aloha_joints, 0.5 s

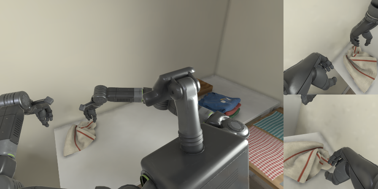R joints 112 -9 -85 52 66 -68 44, 669 156 92, 2 1 -100, 93 36 2, 25, tips 15 27 124, 21 66 125, 4 67 125, -13 68 122, -28 70 109. L joints 122 57 -82 76 95 -72 -3, 648 356 191, 5 -2 -100, -92 39 -5, 25, tips 15 -27 124, 21 -67 125, 4 -67 125, -12 -68 122, -28 -69 109. Torso joints 115. Base. Camera -106 288 675, 73 -45 -51, -55 -84 -5
[2.123, 0.999, -1.438, 1.322, 1.664, -1.258, -0.052, 0.26, 0.015, -0.027, 0.124, 0.021, -0.067, 0.125, 0.004, -0.067, 0.125, -0.012, -0.068, 0.122, -0.028, -0.069, 0.109, 1.956, -0.154, -1.482, 0.908, 1.159, -1.180, 0.767, 0.26, 0.015, 0.027, 0.124, 0.021, 0.066, 0.125, 0.004, 0.067, 0.125, -0.013, 0.068, 0.122, -0.028, 0.070, 0.109, 0.115, 0.000, 0.000, 0.000]

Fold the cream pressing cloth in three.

[2.089, 0.998, -1.412, 1.268, 1.738, -1.266, -0.220, 0.27, 0.015, -0.027, 0.124, 0.021, -0.066, 0.125, 0.004, -0.067, 0.125, -0.012, -0.068, 0.122, -0.028, -0.069, 0.109, 1.882, -0.280, -1.499, 0.687, 1.144, -1.084, 0.684, 0.26, 0.015, 0.026, 0.124, 0.021, 0.066, 0.125, 0.004, 0.066, 0.125, -0.013, 0.068, 0.122, -0.028, 0.070, 0.109, 0.115, 0.000, 0.000, 0.000]
